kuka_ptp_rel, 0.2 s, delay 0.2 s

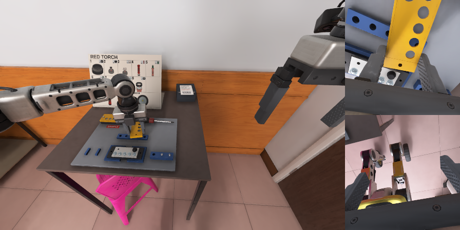R joints 129 57 -92 123 -55 103 -110, 301 -205 314, 0 0 -100, 0 -100 0, 110. L joints 82 42 -90 98 84 -85 67, 461 179 70, 0 -1 -100, 19 -98 1, 49. Torso joints 379. Base. Camera 124 5 461, 75 5 -66, 6 -100 0

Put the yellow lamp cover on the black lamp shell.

L: PTP_REL {A1 0.14, A2 4.75, A3 -0.56, A4 4.65, A5 -0.06, A6 0.33, A7 -24.17}
L: GRIP(39.2)
